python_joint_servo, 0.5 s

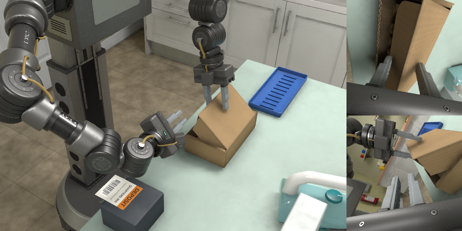R joints 82 50 -121 86 20 58 -59, 524 -189 159, -11 99 -12, 67 -1 -74, 16. L joints 102 -2 -110 91 -63 -6 96, 553 -35 127, 29 -12 -95, 96 7 28, 45. Torso joints 782. Base. Camera 1031 -893 863, -47 62 -62, 80 60 0
right.servo_j([1.423, 0.867, -2.120, 1.505, 0.349, 1.013, -1.025])
right.gripper.move(0.016)
left.servo_j([1.774, -0.033, -1.916, 1.581, -1.105, -0.098, 1.670])
left.gripper.move(0.045)
torso.move(0.782)
base.move(0.000, 0.000, 0.000)

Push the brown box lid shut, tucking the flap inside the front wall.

right.servo_j([1.443, 1.239, -2.152, 1.890, 0.269, 0.595, -0.887])
right.gripper.move(0.025)
left.servo_j([1.720, -0.045, -1.941, 1.587, -1.091, -0.155, 1.681])
